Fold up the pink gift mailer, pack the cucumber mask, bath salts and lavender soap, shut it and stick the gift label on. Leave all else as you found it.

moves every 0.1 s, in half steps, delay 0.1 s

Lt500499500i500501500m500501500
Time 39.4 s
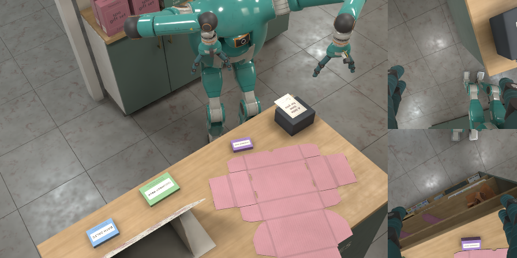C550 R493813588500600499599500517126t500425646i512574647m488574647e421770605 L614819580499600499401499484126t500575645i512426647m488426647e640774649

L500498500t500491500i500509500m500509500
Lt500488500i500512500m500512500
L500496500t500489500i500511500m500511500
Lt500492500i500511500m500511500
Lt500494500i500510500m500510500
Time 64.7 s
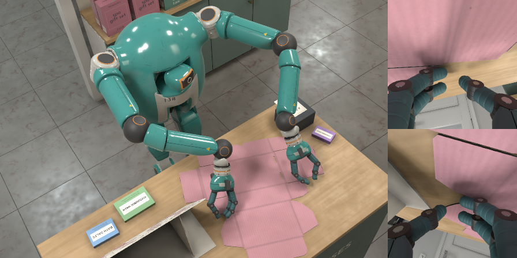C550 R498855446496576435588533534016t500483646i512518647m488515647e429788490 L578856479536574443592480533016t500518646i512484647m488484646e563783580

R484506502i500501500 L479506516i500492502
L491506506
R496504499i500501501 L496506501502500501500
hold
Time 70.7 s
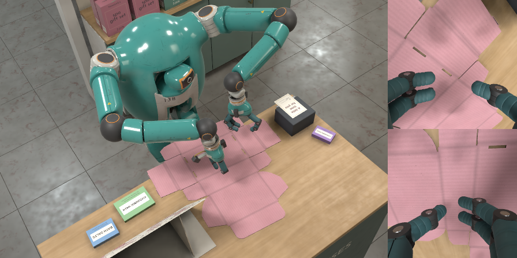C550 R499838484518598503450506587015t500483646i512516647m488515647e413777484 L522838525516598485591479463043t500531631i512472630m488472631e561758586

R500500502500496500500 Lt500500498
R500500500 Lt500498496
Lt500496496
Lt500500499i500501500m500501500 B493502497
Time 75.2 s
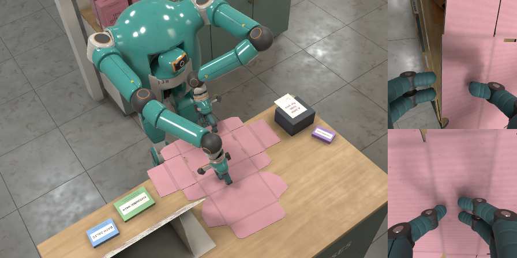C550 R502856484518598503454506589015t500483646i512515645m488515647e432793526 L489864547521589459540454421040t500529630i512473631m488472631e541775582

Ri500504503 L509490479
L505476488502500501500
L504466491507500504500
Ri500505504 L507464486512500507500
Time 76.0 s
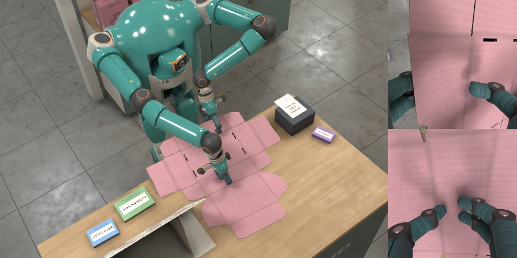C550 R502856484518598503454506589015t500483646i512515647m488515647e432792526 L493853539515594470542466416040t500529630i512472631m488471631e544765587

L516424467
Ri500507503 L519424462502500501500i500501499
L522430457m500502499e494466510
L523434453i500502499
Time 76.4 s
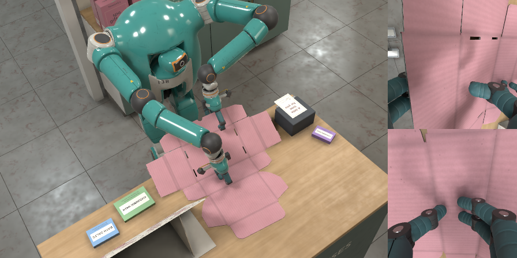C550 R502856484518598503454506589015t500483646i512515647m488515647e432792526 L496838533511596476543474414041t500529630i512471631m488471631e545758591

Ri500507503 L526440448
L528444441m500502499
Ri500508503 L530450439
L533456434i500502500
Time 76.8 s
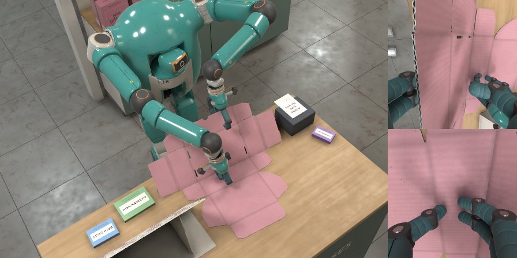C550 R502856484518598503454506589015t500483646i512515647m488515647e431793526 L502824522511597476543474414040t500529630i512472630m488472631e543753591

L531466436
L526480448e479502481
L523486453500500500500e479502483
L524488455e479506481
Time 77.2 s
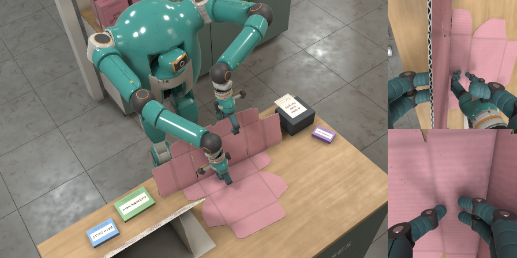C550 R502856484518598503454506589015t500483646i512516647m488515647e431792526 L508816509511597477543474414039t500529630i512472631m488472630e539754587

L518494466
L510496483
L495506512
L476514545
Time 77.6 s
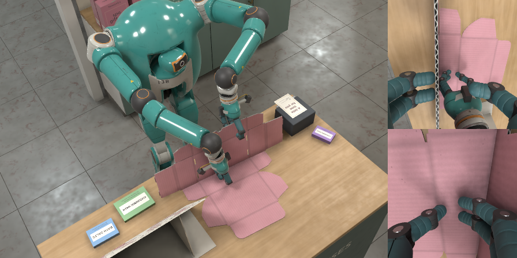C550 R502856484518598503454506589015t500483646i512516647m488515647e432792526 L512814503511597477543475413039t500529630i512472631m488472630e536755584

L465524567m500501500
L464534571e525488527
Ri500508503 L466544568e520492522
L469550564m500500501
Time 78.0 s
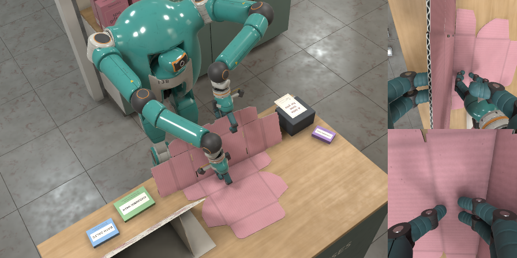C550 R502856484518598503454506589015t500483646i512515646m488515647e432792526 L505819515511596476543474414039t500529630i512473630m488473630e541753589

L470556559i500499500
L474564554m500499500
Ri500508503 L477568549
L478572543
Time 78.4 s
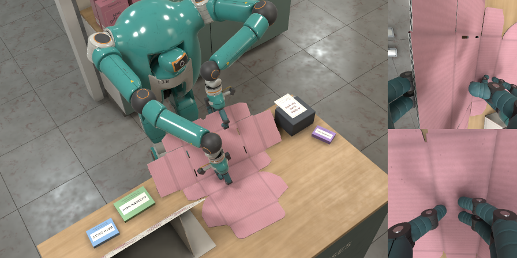C550 R502856484518598503454506589015t500483646i512516646m488515647e432792526 L499829527511596476543474414039t500529630i512473631m488473631e544755591

L483558531e498518490
L493528512
Ri500508503
Ri500508503
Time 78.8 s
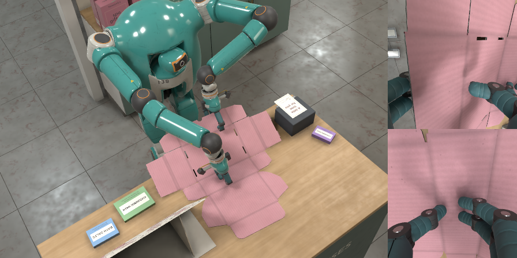C550 R502856484518598503454506589015t500483646i512516646m488515647e432792526 L495842535511596476543474414039t500529630i512472631m488472630e545759590

hold
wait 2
L501500496
hold
L501502498
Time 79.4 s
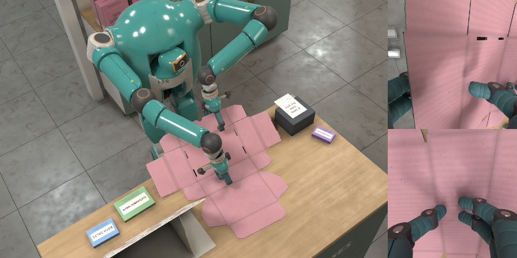C550 R502856484518598503454506589015t500483646i512516646m488515647e432792527 L495842535511597477543474414039t500529630i512472631m488472630e545759590

hold
hold
R499500502t500496500i500513503m500505500 L499516504
R497484505t500487500i500523502m500513500 L496530509
R495470505502502500500t500480500i500530500m500520500 L494536510
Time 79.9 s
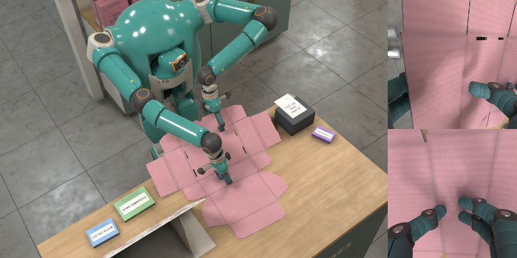C550 R502856484518598503454506589017t500482646i512517647m488516647e431792526 L495844535511597477543474414039t500529630i512472631m488472630e545759589

R494462508502506500500t500475500i500526498m500525500e477472483 L494536510
R488466511502514501500t500474500i500520498m500527500 L495540512
R482474511502524501500t500477500i500518499m500527500 L495540512
R480482509503530503500t500482499i500511499 L495538512
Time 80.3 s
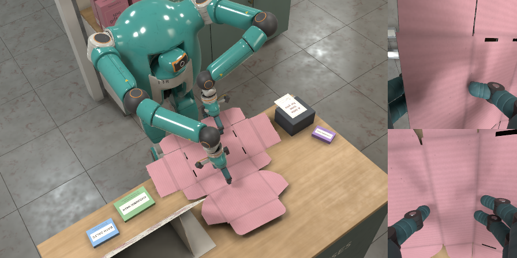C550 R501849486518598503459505591073t500455646i512550647m488543647e426787522 L494852537511597477543474414039t500529630i512472631m488472630e545764588

R478490510503534503500 L494536510
R478494510503536503500i500502500 L496522507
R477494508503534505500 L499508502
R478494510503534505500
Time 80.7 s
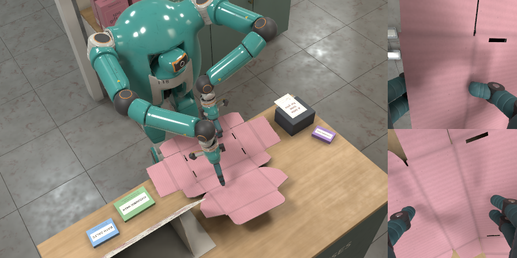C550 R496845488516599500483503598105t500438645i512560646m488560647e418784518 L493858539511597477543474414040t500529630i512472631m488472630e544768586

R480494509503534503500e480484493
R477496508503534503500
R480494509503534503500
R480498511503534505500
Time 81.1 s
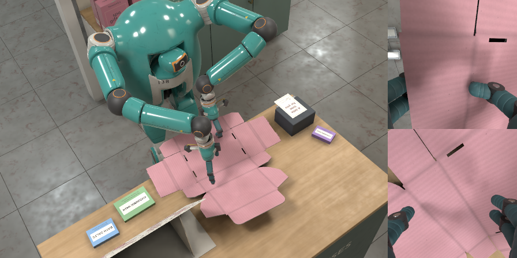C550 R491843489513599498508501600106t500438645i512561647m488561647e413781516 L493858539511596476543474414040t500529629i512472631m488472630e544768586

R482496511503534505500
R484498510503534503500
R484502510503534503500
R484506510503536505500
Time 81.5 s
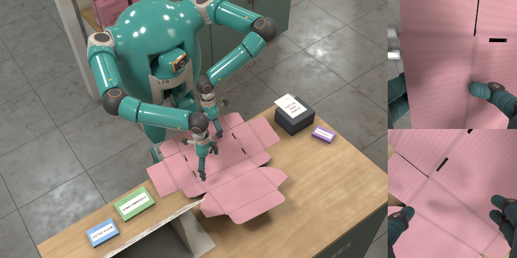C550 R487843492510599497534499594106t500438645i512561647m488561647e409779515 L493858539511597476543474414040t500529629i512472631m488472630e544768586

R486508512503536505500
R491512515503534503500e498494499
R491514515503534503500 Li500501500
R494514516503534503500
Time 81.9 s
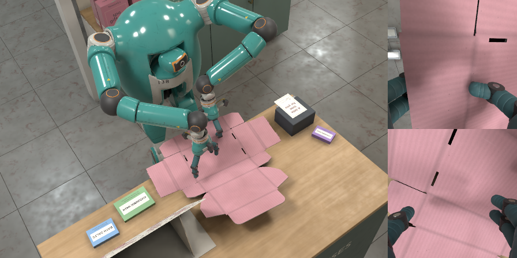C550 R484844494506600497558499582106t500438645i512561647m488561647e408779515 L493858539511597476543474414040t500529629i512472631m488472630e544768586

R496516516503534503500
R498520517503534503500
R498520517503534503500
R496520517503534503500
